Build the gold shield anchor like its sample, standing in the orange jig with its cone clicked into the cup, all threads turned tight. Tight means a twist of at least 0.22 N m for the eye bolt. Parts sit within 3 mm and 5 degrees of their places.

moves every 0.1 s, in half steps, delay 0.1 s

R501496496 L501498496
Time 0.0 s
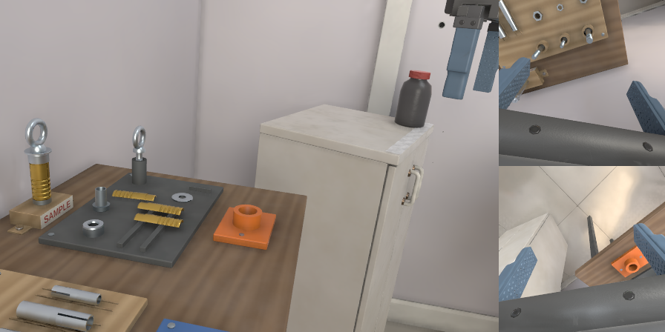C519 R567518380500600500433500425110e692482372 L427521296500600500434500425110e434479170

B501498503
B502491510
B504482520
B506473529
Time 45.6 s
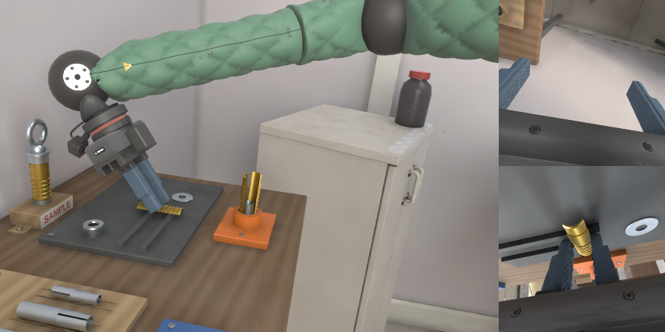C519 R471574402556582489519500598021e560496438 L417521246500600500485500401110e491480144

hold
hold
R502492498
R502484498500500502500
R503464497504502511500
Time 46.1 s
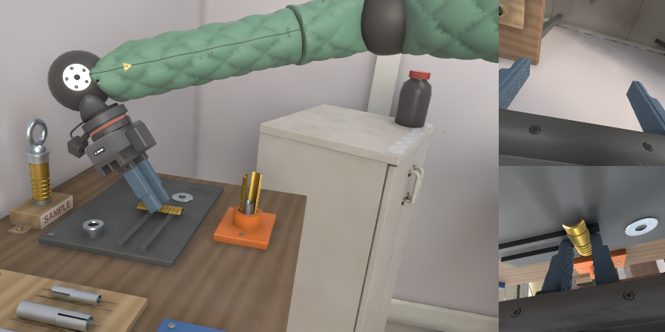C519 R471574402557582489519500598021e560496438 L417521246500600500485500401110e491480144

R507444495510506522500
R520430492520514533500e548462526
R535426489531524537500
R548430486537534538500
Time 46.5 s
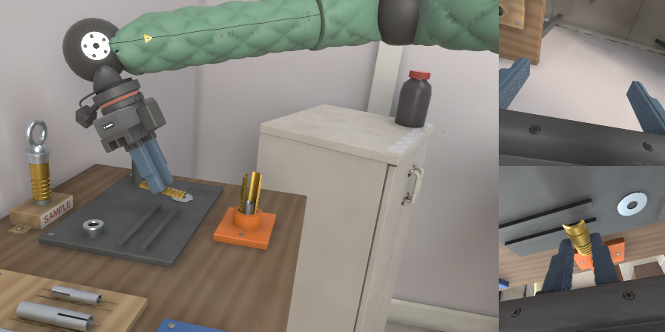C519 R472566402546588492522497597021e569490443 L417521247500600500485500401110e491480143

R555446483537538538500
R557456481539540539500
R561462482539544539500
R563472483537544538500
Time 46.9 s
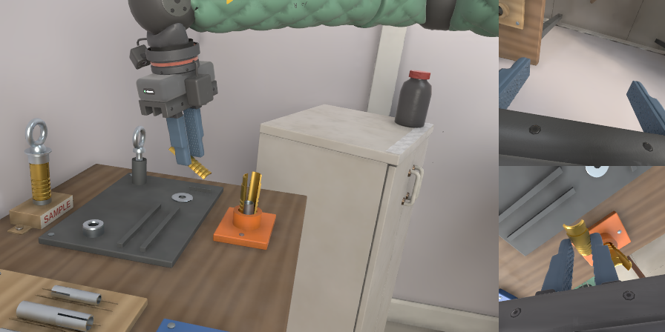C519 R484552398514598514553481582021e587484451 L417521246500600500485500401110e491480144

R561482484536542540500
R558492486538540543500
R556504487540536545500e506506501
R548518488540530545500
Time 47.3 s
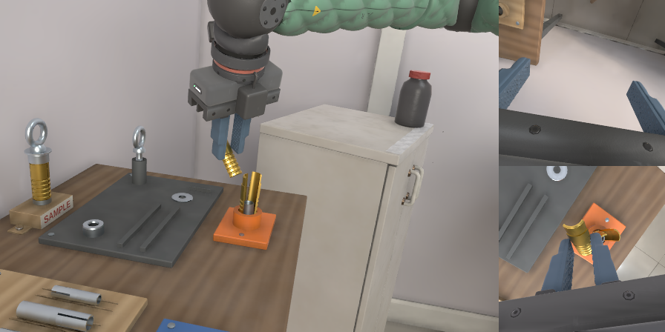C519 R495548395495593536579482558021e598485454 L417521246500600500485500401110e491480144

R540530492540524541500
R528540496538516533500
R517542497535508526500
R508534500527504516500
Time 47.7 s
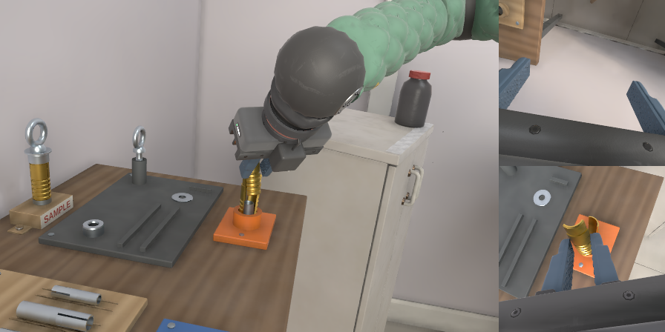C519 R506555394476570567593498536020e595489453 L417521246500600500485500401110e491480144

R504520499515502507500
R502508498507500504500
hold
hold
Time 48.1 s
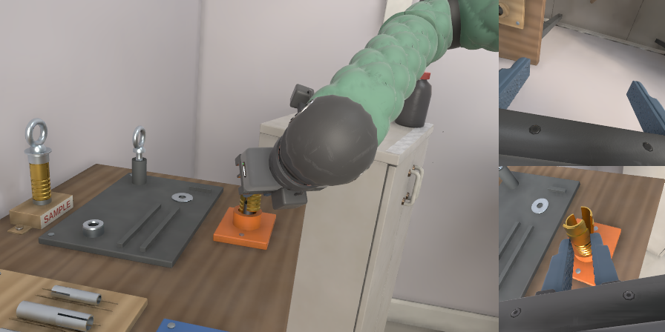C519 R507561394472558577594500534020e590492452 L417521247500600500485500401110e491480144

hold
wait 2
R500496498
R500496500
Re484494497
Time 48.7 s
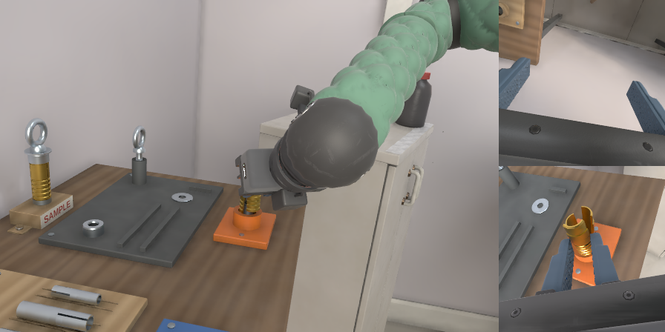C519 R507561394472558577594500534021e590492452 L417521246500600500485500401110e491480144

hold
hold
R500500502503502503500
R497500505505502505500
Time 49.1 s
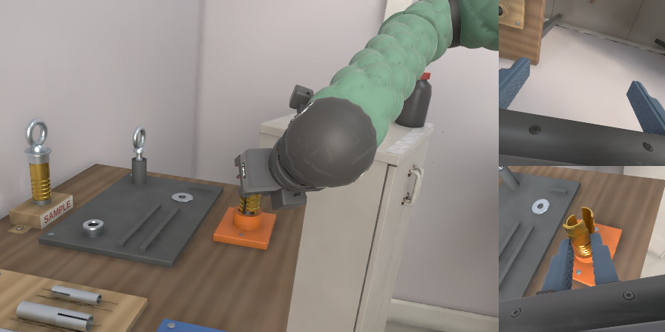C519 R506561394472558577594500534021e590492452 L417521246500600500485500401110e491480144

R497500503505500503500
R500500502
R500502500503500503500
R500506498
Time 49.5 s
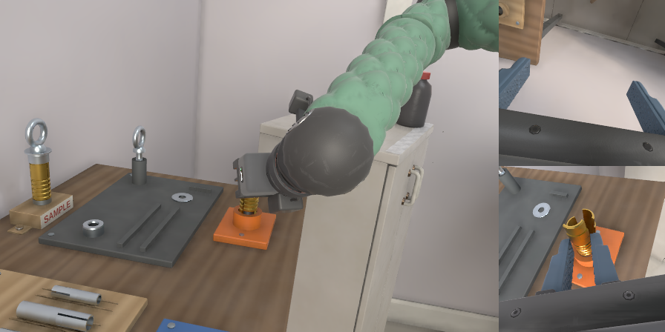C519 R506562395471555579594501533021e589492451 L417521246500600500485500401110e491480144

R500506498
R502506498
R502502498
hold
